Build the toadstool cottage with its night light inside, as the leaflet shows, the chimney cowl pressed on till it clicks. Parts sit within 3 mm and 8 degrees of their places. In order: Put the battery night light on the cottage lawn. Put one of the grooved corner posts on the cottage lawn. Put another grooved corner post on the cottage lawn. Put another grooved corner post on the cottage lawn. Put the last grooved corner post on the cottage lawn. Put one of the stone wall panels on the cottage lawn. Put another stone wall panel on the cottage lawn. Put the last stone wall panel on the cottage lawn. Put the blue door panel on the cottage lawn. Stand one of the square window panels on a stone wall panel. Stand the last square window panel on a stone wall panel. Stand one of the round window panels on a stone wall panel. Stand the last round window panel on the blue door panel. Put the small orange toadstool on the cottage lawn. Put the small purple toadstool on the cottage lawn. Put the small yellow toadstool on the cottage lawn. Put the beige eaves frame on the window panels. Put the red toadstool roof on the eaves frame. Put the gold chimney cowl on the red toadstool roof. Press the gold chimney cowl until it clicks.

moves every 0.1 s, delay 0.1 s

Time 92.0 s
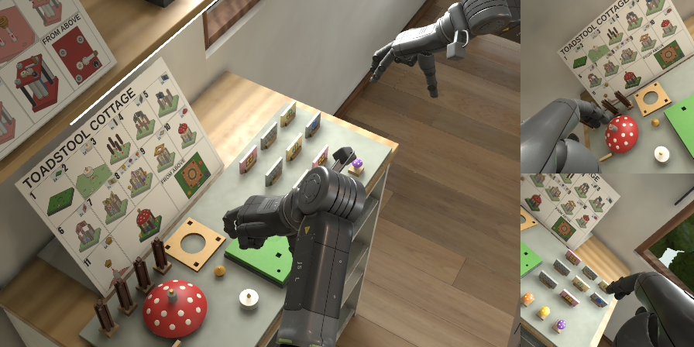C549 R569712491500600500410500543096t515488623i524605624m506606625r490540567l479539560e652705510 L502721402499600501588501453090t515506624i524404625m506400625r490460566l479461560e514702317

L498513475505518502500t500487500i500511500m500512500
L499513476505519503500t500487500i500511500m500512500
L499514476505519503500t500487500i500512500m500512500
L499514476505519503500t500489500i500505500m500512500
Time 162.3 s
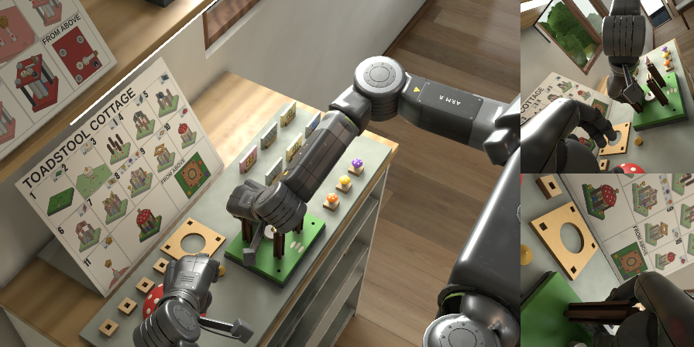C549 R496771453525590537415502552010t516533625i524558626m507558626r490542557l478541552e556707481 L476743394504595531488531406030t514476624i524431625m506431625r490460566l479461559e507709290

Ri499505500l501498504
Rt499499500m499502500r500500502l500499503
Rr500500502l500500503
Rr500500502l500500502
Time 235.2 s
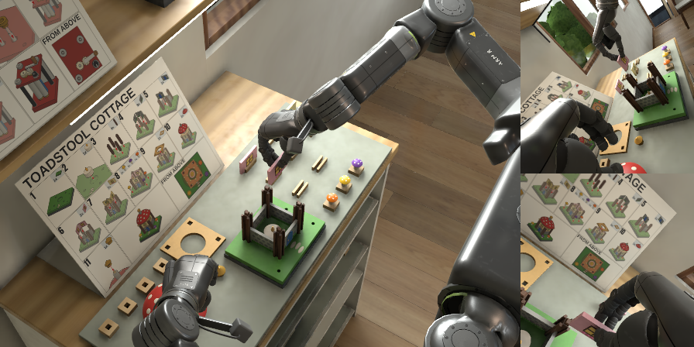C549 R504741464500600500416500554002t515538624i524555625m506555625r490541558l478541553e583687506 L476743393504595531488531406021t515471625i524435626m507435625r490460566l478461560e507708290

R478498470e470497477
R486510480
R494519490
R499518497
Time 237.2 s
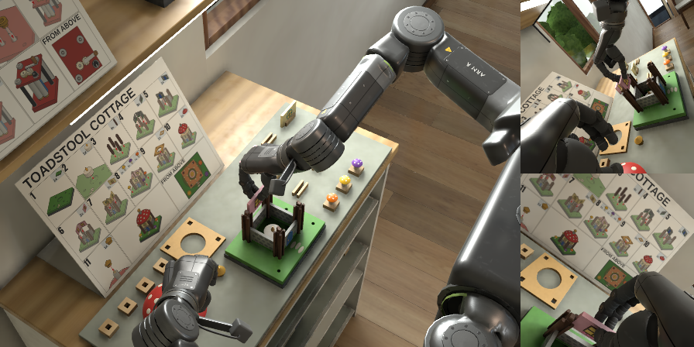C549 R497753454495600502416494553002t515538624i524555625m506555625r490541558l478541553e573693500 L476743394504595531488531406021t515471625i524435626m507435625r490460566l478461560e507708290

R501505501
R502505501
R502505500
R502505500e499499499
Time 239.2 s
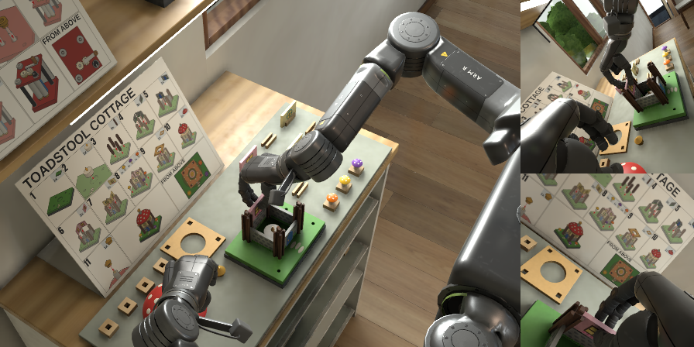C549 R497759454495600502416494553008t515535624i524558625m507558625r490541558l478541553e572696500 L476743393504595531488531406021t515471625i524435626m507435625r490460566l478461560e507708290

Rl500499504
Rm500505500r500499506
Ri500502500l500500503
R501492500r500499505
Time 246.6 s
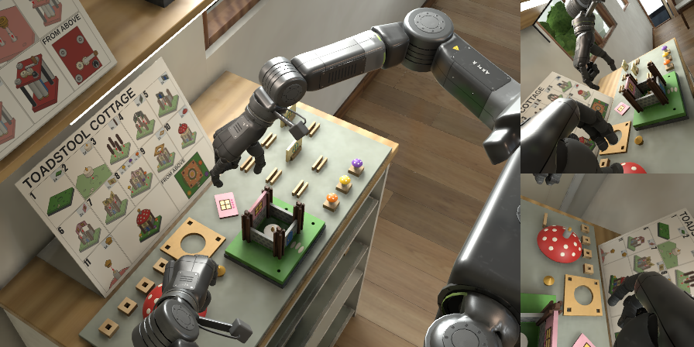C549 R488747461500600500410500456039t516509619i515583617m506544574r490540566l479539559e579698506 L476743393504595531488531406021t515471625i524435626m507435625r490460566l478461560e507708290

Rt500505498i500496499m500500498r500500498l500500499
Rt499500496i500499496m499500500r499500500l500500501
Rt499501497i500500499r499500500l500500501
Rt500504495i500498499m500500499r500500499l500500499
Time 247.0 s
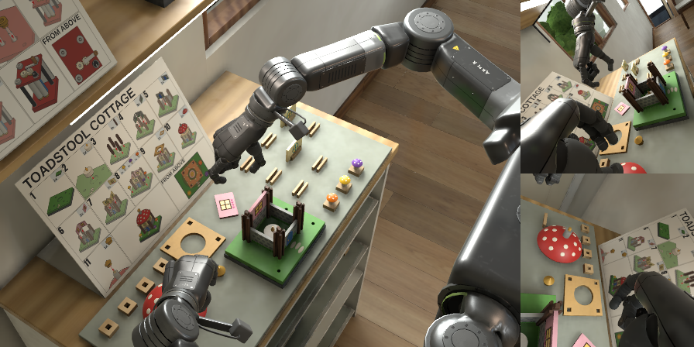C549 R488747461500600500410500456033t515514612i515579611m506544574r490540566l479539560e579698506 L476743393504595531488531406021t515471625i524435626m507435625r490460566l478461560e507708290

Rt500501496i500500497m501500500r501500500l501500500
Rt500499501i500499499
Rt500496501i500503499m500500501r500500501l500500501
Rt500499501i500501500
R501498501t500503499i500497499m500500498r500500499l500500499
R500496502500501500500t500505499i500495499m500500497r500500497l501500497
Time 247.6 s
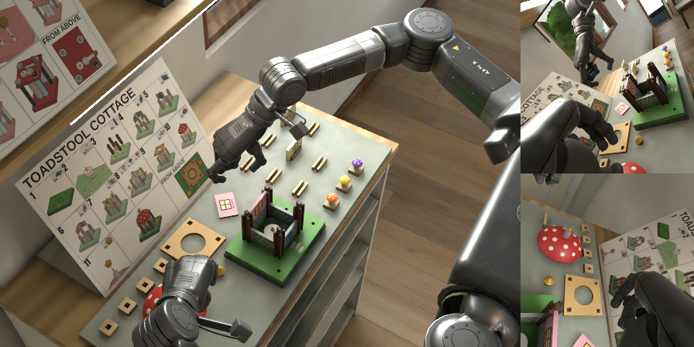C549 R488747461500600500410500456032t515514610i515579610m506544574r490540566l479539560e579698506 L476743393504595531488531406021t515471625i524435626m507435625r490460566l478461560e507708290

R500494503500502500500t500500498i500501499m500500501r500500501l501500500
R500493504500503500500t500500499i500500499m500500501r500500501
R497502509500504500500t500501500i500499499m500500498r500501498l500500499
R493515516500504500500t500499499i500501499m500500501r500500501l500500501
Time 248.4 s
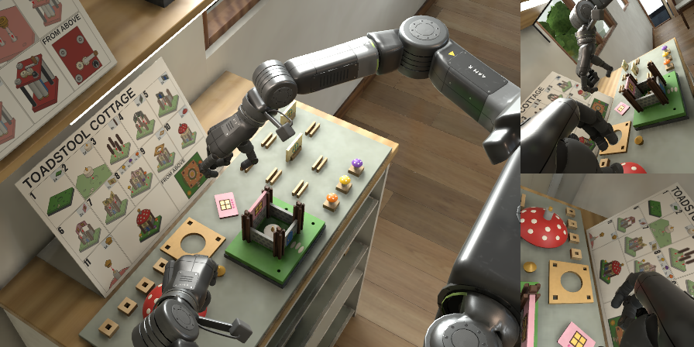C549 R482757471500600500406500465031t515515608i516579608m506544574r490540566l479539560e578704506 L476744394504595531488531406021t515471625i524435626m507435625r490460566l478461560e507708290

R493533517500505500500e496514497
R494534515500506501500
R496533511500506501500
R497529509500505501500
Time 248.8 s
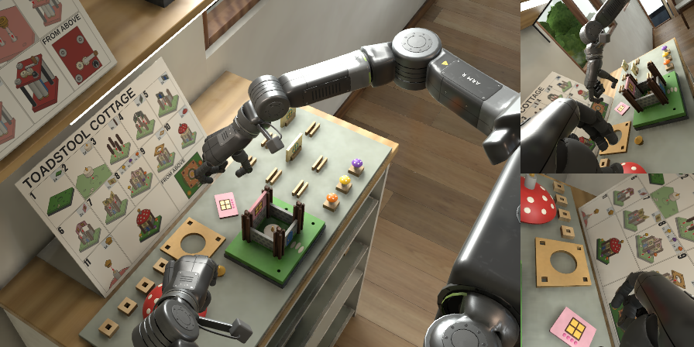C549 R479771477500600500404500473031t515515608i516579608m506544574r490540566l479539560e577711504 L476743393504595531488531406021t515471625i524435626m507435625r490460566l478461560e507708290

R499525505500504500500
R500521503500503500500
R500513501
hold
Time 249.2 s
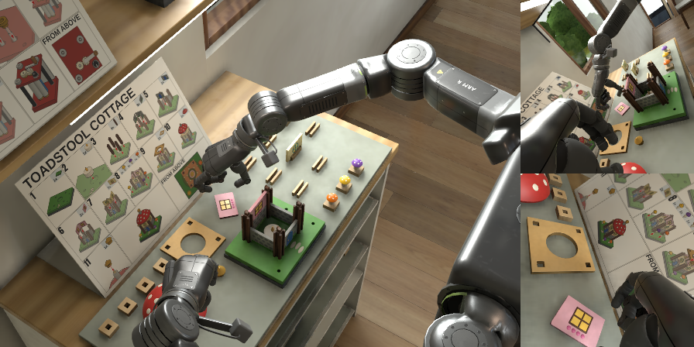C549 R478780478501600499403501477031t515515608i516579608m506544574r490540566l479539560e576716503 L476743393504595531488531406021t515471625i524435626m507435625r490460566l478461560e507708290

hold
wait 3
R502499501
hold
hold
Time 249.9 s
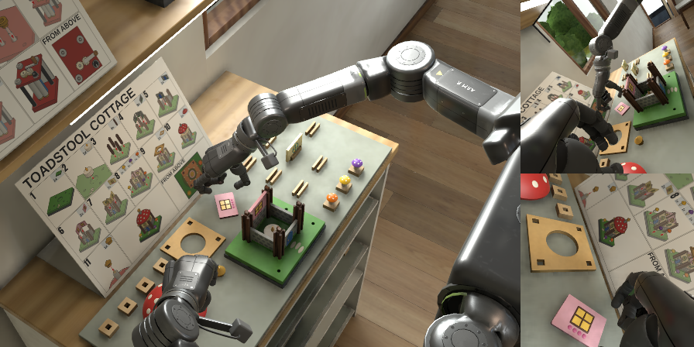C549 R478780479500600500403500477031t515515608i516579608m506544574r490540566l479539560e576716503 L476743393504595531488531406021t515471625i524435626m507435625r490460566l478461560e507708290

hold
R501507500
R501516500
R501519500
R501515500e498505497
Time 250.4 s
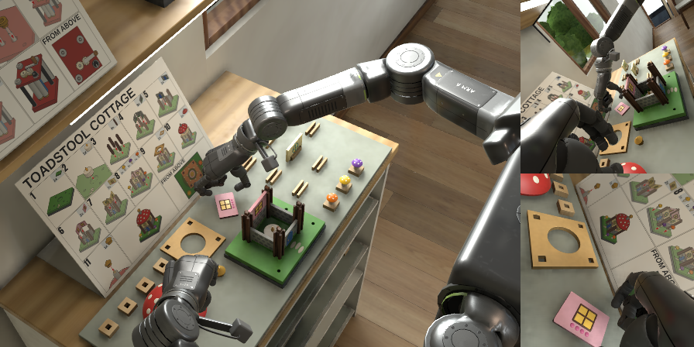C549 R478785479501600500403500477031t515515608i516579608m506544574r490540566l479539560e575719502 L476743393504595531488531406021t515471625i524435626m507435625r490460566l478461560e507708290

R501507500
hold
Rt501500500
hold
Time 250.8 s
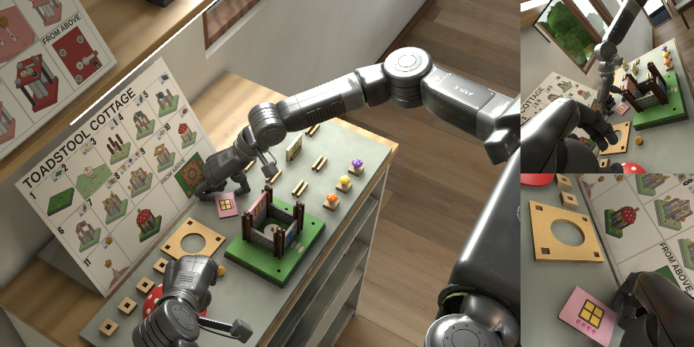C549 R478787479500600500403500477031t515515607i516579608m506544574r490540566l479539560e575719502 L476743393504595531488531406021t515471625i524435626m507435625r490460566l478461560e507708290

Rt501502499i500497500
Rt501505499i500495500
R502502500
Rt501505500i501495500
R503501500501500500500i501495500
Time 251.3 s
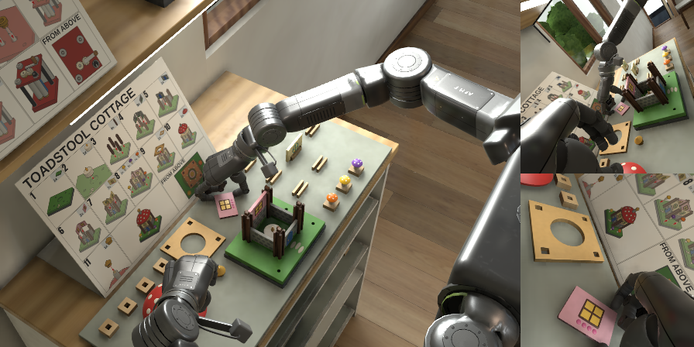C549 R478787479500600500403500477025t516519606i516575607m506544574r490540566l479539560e575719502 L476744393504595531488531406021t515471625i524435626m507435625r490460566l478461560e507708290

Rt500501500i500500501
Ri500498500m500500499r500500499l500500499
Rt500503499i501496499m500500497r500500497l500500497
hold
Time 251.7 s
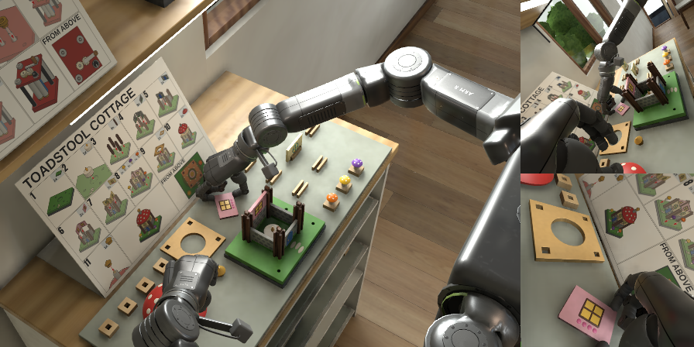C549 R478787479500600500403500477023t516520606i517573607m506544572r490540565l479539558e575718502 L476743393504595531488531406021t515471625i524435626m507435625r490460566l478461560e507708290

R502496501t500505499i500495499m500500497r500500497l501500497
R502490500i500495499m500500497r500500497l501501497
R501485500m500500497
R501483500m500500497r500500497l500500498
R502484500m500500497r500500497l500500498
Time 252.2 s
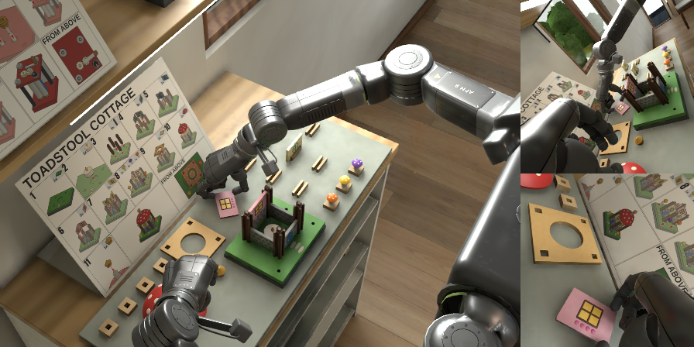C549 R478784479500600500403500477023t516520607i517573607m506544569r491540561l479540555e576716503 L476743394504595531488531406021t515471625i524435626m507435625r490460566l478461560e507708290

R502484500
R501484501m500500497r499501497l500501498
R501485501
R501485500
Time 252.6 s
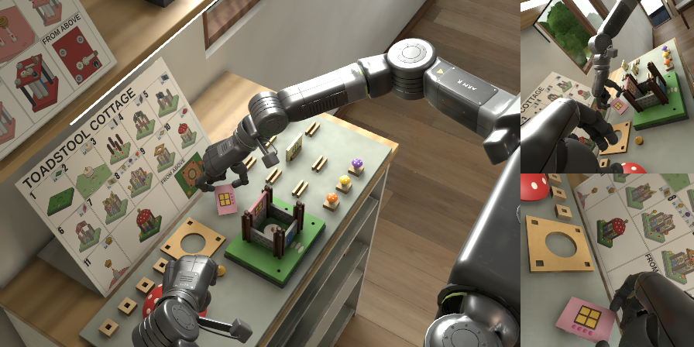C549 R478778479500600500403500477022t516521607i517573607m506544566r491540558l479540553e576714504 L476743393504595531488531406021t515471625i524435626m507435625r490460566l478461560e507708290

R501484500m500501498r500501499l500501499
R501484500
R501485500
R502491500r500502499
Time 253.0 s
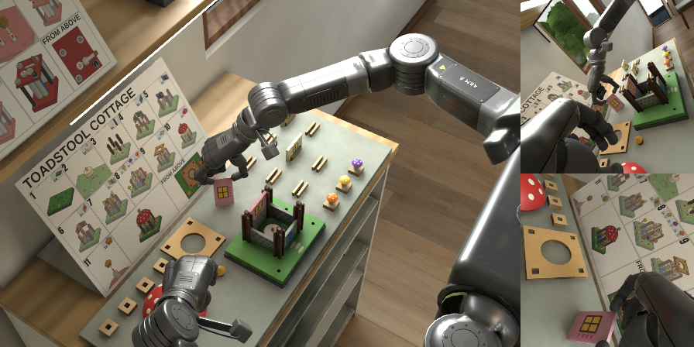C549 R478772479500600500403500477023t516521607i517573607m506545563r490541557l478542551e577711504 L476743393504595531488531406021t515471625i524435626m507435625r490460566l478461560e507708290

hold
hold
hold
R502496500501497505500 L498497511499498495500
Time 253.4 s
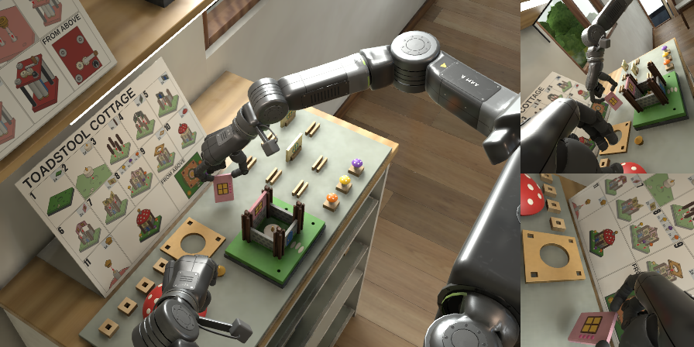C549 R479770479500600500403500477023t516521607i517573607m506545563r490543556l478542551e577710504 L476743394504595531488531406021t515471625i524435626m507435625r490460566l478461560e507708290

R504492499502494511500e514497510 L495496522499496489500
R506486499503493514500e519496513 L492495531498494484500
R507481498504492514500e518496512 L491495533498493483500
R507476496504492514500e518496511 L490495534498492482500
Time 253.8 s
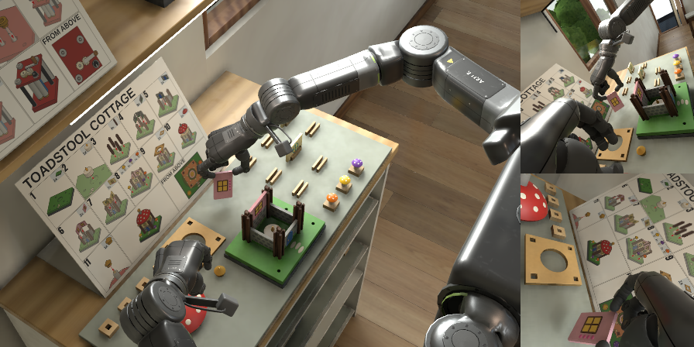C549 R479765478483598504406485468023t516521607i517573607m506545563r490543556l478542551e583709509 L473742404520593530501530405021t515471625i524435626m507435625r490460566l478461560e499709300

R508473495503492514500 L491496534498492482500
R509470494503492513500 L491495534499493482500
R509470495503493513500 L491495534499493482500
R508470496503494511500 L490495535498492482500
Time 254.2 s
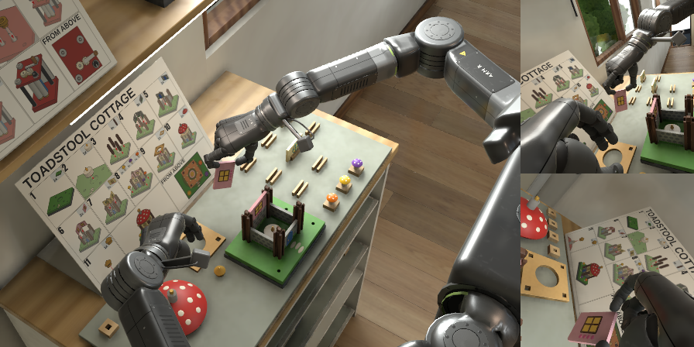C549 R481756476466594506414472458023t516521607i517573607m506545563r490543556l478542551e589708512 L470740416539587531516526405021t515471625i524435626m507435625r490460566l478461560e493709310

R507473496502495508500 L490496534498492482500
R506474496 L491496534498493482500
R505478496e504488501 L491496533498493482500e492500536
R504483497 L491496534498492482500
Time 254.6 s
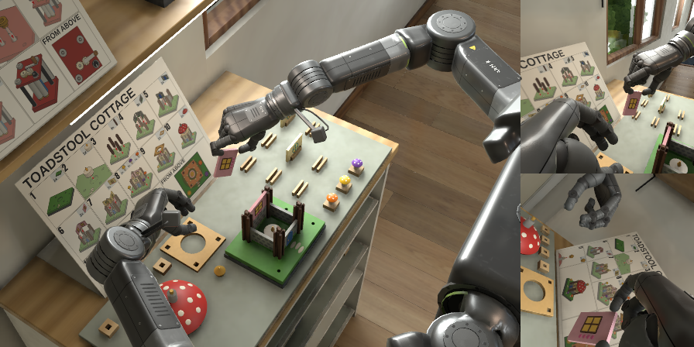C549 R483744475457590506419465452023t516521607i517573607m506545563r490543556l478542551e595704515 L465739432559573533533516407021t515471625i524435626m507435625r490460566l478461560e487711329

R503489498 L491496533499492483500
R502494499 L492497533499492482500e496510539
L491496533498492482500e499514541
L493497533498493482500e502514541
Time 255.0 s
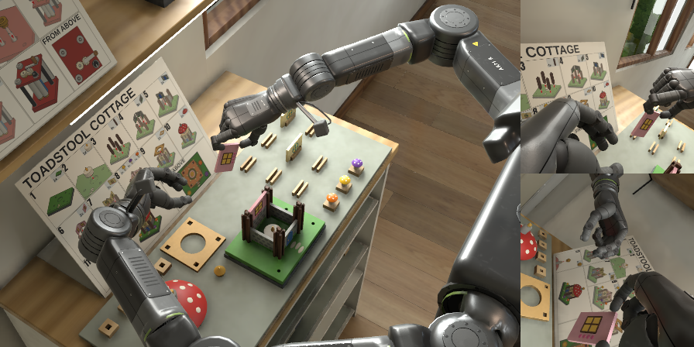C549 R484741474457590506419465453023t516521607i517573607m506545563r490543556l478542551e595703515 L462737446573557539546503411021t515471625i524435626m507435625r490460566l478461560e485714345

L495497532498493483500e504512540
L500500528499494485500e505511532
L505502524499494487500
L512506521499496492500
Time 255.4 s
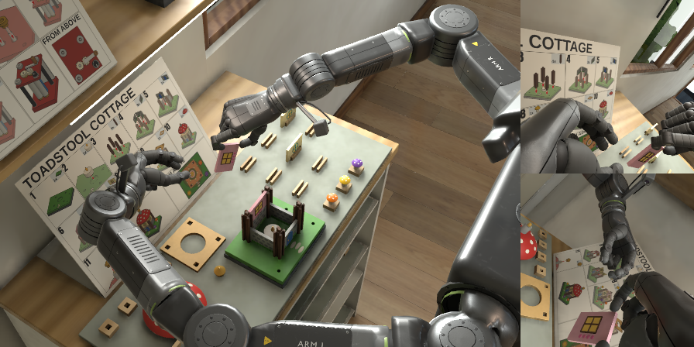C549 R484741474457590506419465453023t516521607i517573607m506545563r490543556l478542551e595703515 L461737459580540544552490415021t515471625i524435626m507435625r490460566l478461560e487718358

L517506519
L520508515
L520507512
L513505506
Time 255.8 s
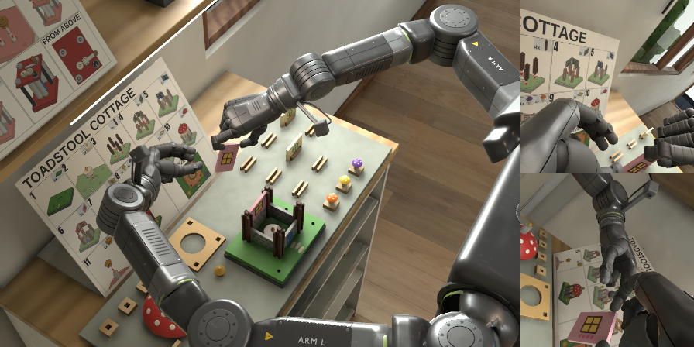C549 R484741474457590506419465453023t516521607i517573607m506545563r490543556l478542551e595703515 L468740466580538545553488416021t515471625i524435626m507435625r490460566l478461560e487721359

L506501501
L501499499
hold
hold
hold
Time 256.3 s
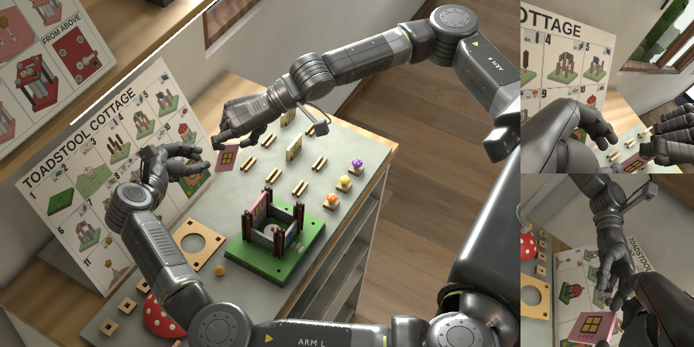C549 R484741474457590506419465453023t516521607i517573607m506545563r490543556l478542551e595703515 L469740466580539546553488416021t515471625i524435626m507435625r490460566l478461560e488721359

hold
R501499498t501505498
L501498499
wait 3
L508502502499501499500
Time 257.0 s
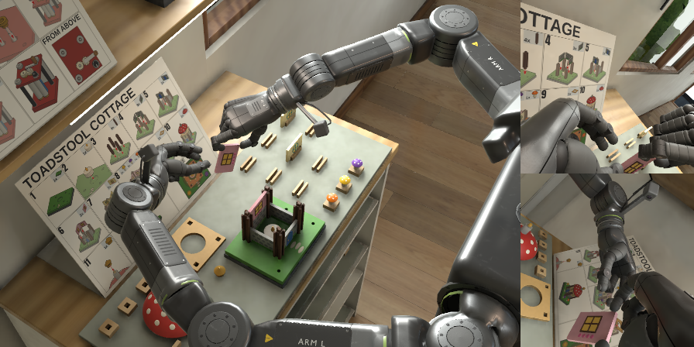C549 R484741474457590506419465453023t517521606i517573608m506545563r490543556l478542551e595703515 L469740466580539546553488416021t515471625i524435626m507435625r490460566l478461560e487721359

L514505504498501497500
L516506506498501498500
L513504505
L512503504
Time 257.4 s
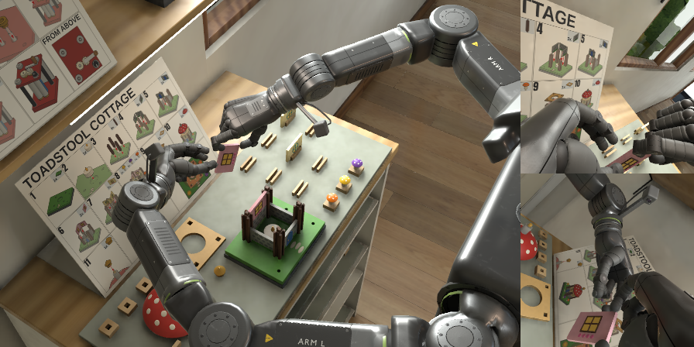C549 R484741474457590506419465453023t517521606i517573608m506545563r490543556l478542551e595703515 L473742468582538544552485416021t515471625i524435626m507435625r490460566l478461560e488722359

L511504504500500500500
L510504504
L510503504
L507501503
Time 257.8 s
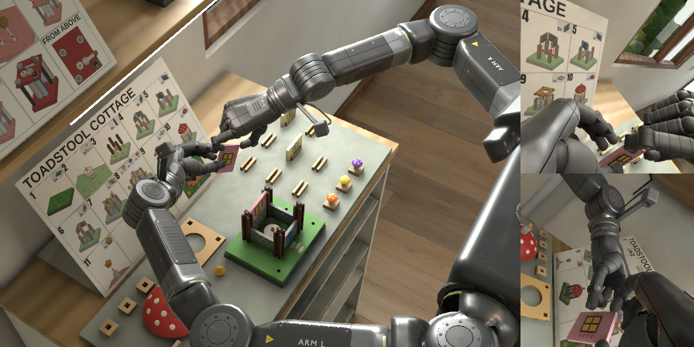C549 R484741474457590506419465453023t517521606i517573608m506545563r490543556l478542551e595703515 L478744470582538544552485416021t515471625i524435626m507435625r490460566l478461560e488724359

hold
L501499499
hold
Lt500496500i500503500m500502500
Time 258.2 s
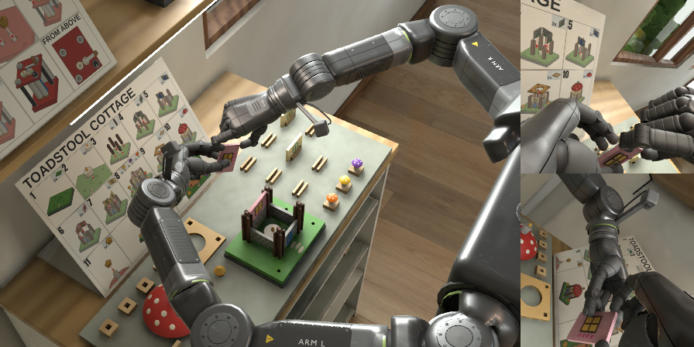C549 R484741474457590506419465453023t517521606i517573608m506545563r490543556l478542551e595703515 L479745471582538544552485416021t515471625i524435626m507435625r490460566l478461560e488724359

Lt500494500i500506500m500504500
Lm500504500
Lt500495500i500506500m500505500
Lt500495500i500506500m500505500
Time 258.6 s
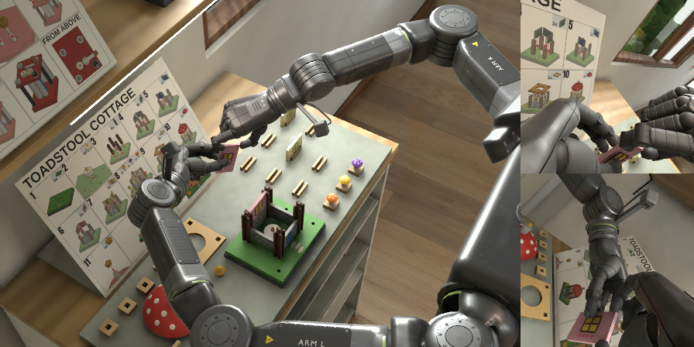C549 R484741474457590506419465453023t517521606i517573608m506545563r490543556l478542551e595703515 L479745471582538544552485416011t515466625i524441626m507439625r490460566l478461560e488724359

Lt500495500i500506500m500505500
Lt500495499i500506499m500505500
Lt500500499i500501499m500505500
Lm500505500
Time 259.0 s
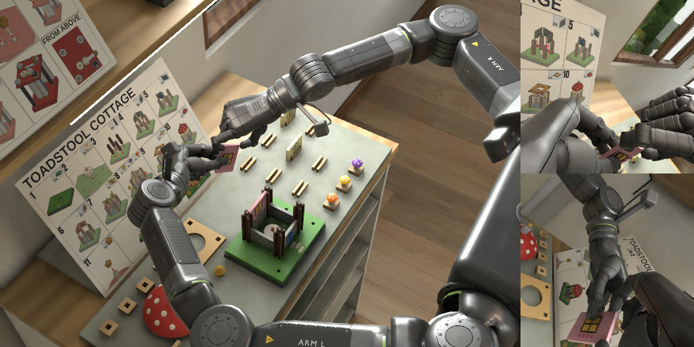C549 R484741474457590506419465453023t517521606i517573607m506545563r490543556l478542551e595703515 L479745471582538544552485416003t515463625i524445626m507444625r490460566l478461560e488724359

Lt501494498i499504498m500501499r500500499
Lt501488498i499506499r500500497l501500497
Lt501488497
Lt500491498m499502499r500500497
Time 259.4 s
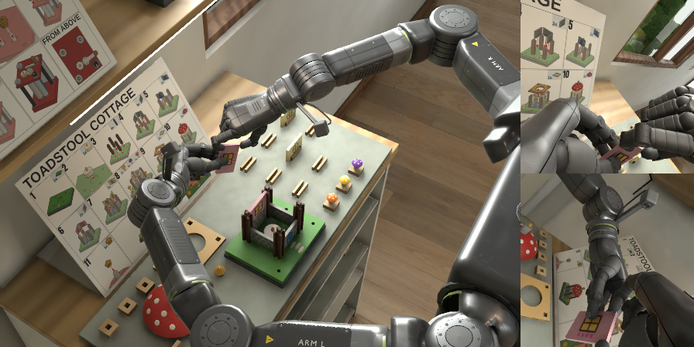C549 R484741474457590506419465453023t517521606i517573608m506545563r490543556l478542551e595703515 L479745471582538544552485416002t515462625i525445626m507444625r490460564l479461558e488724359

Li498507498m499504498r500500497l501500497
hold
Lr500500497
Lt501492497r500499497l500499498
